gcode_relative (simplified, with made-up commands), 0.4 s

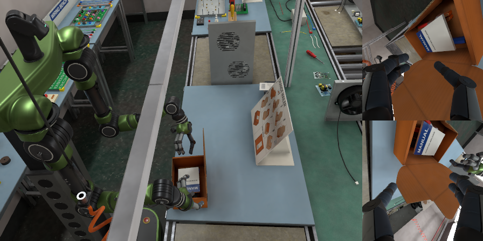R 519 -164 206, 29 72 -63, -49 67 55, 108, tips 0 -63 146, 12 61 147, -12 62 146. L 490 85 174, 1 -79 -61, 62 49 -61, 50, tips 0 32 145, 12 -36 146, -12 -34 146. Base. Camera 592 -919 1342, -7 72 -69, 99 0 -11

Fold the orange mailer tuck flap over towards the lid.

T1 G91 G1 X25.1 Y-8.6 Z-0.7 A2.3 B-4.4 C2.8 S108.0
T2 G91 G1 X9.5 Y32.9 Z26.0 A-18.4 B15.2 C15.7 S60.1
T2 M100 (thumb) 0.0 1.2 -0.2
